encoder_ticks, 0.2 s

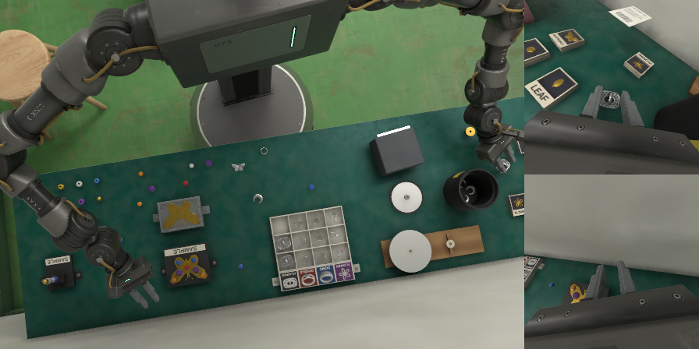R joints 41 68 -70 100 -9 -20 -102, 597 -421 145, 78 21 -59, 26 -97 0, 22. L joints 19 68 -67 79 15 -33 -82, 499 672 30, 69 43 -58, 53 -85 0, 33. Torso joints 842. Base. Camera 476 -79 1354, -10 3 -99, 26 97 0
2514,2817,1251,3189,1951,1818,888,22,2264,2818,1288,2946,2216,1670,1116,33,842,0,0,2048

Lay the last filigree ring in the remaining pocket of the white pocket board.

2514,2817,1251,3189,1951,1818,888,22,2269,2799,1289,2913,2213,1685,1115,33,842,0,0,2048
